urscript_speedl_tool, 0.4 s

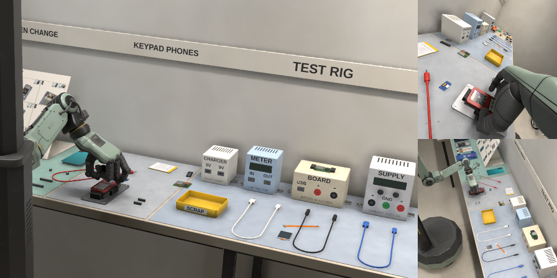R -255 709 1729, 6 99 12, 94 -1 -33, 31, tips 21 22 131, 21 91 133, 8 53 89, -13 48 80. Camera 746, 2 30 95, 100 -7 0

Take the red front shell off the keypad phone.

speedl(in_tool([-0.001, -0.002, 0.034, -0.01, -0.29, 0.00]), a=5)
rq_move(186)
set_thumb([0.000, 0.000, 0.000])
set_index([0.000, 0.000, 0.000])
set_middle([0.000, 0.000, 0.000])
set_ring([0.000, 0.000, 0.000])
